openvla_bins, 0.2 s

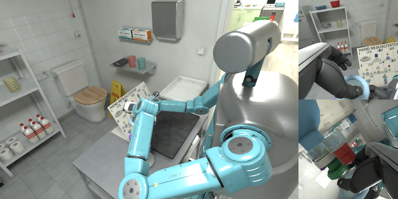R -54 138 894, -80 23 -55, 59 44 -68, 12, tips 16 29 124, 16 66 125, 6 45 63. L -64 64 840, 19 35 92, 93 24 -28, 54, tips 15 -12 125, 21 -81 125, 4 -81 126. Base. Camera 936, -7 -82 -57

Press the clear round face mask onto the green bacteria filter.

128 131 131 128 128 128 0 127 126 128 128 130 129 128 128 128 125 136 116 128 128 128 181 128 135 128 128 122 128 128 122 128 128 128 128
